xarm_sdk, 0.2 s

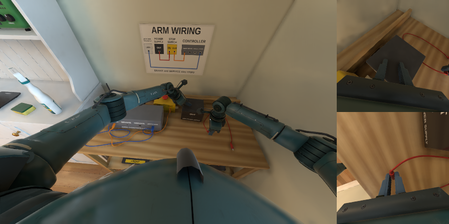R 475 -182 59, -4 -4 -100, 99 -11 -3, 12. L 651 -46 106, 33 -62 -71, -88 -47 0, 30. Base. Camera 106 11 611, 66 9 -75, 13 -99 0
right.set_servo_cartesian([475.4, -181.7, 58.7, -178.1, 2.6, 83.8])
right.set_gripper_position(89)
left.set_servo_cartesian([650.6, -46.2, 105.6, -179.7, -45.0, -62.2])
left.set_gripper_position(231)
base.move(0.0, 0.0, 0.0)

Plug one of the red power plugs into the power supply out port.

right.set_servo_cartesian([482.4, -171.5, 59.7, -181.1, 2.6, 93.2])
right.set_gripper_position(0)
left.set_servo_cartesian([650.4, -45.5, 98.7, -179.4, -44.3, -62.4])
left.set_gripper_position(230)
